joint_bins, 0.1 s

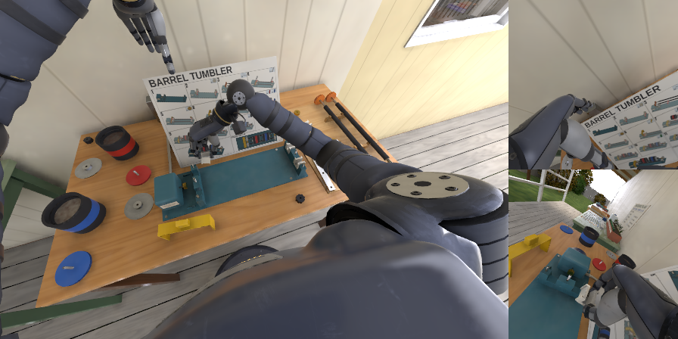R joints 42 27 -39 105 77 -78 -22, 475 -25 945, -7 19 -98, 23 96 17, 12, tips 15 26 124, 15 63 125, 7 45 62, -10 43 56, -22 42 51. L joints 97 7 -66 76 56 -100 60, 610 -28 1179, 0 0 -100, -100 0 0, 96, tips 15 12 123, 21 -106 124, 4 -106 125, -13 -107 122, -28 -104 102. Torso joints 690. Base. Camera 112 -29 1387, 47 -22 -85, -43 -90 0

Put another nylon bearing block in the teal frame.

128 122 124 122 128 130 122 0 128 128 128 128 128 128 128 128 128 128 128 128 128 128 128 128 128 128 128 128 128 128 255 128 128 128 128 128 128 128 128 128 128 128 128 128 128 128 128 128 128 128
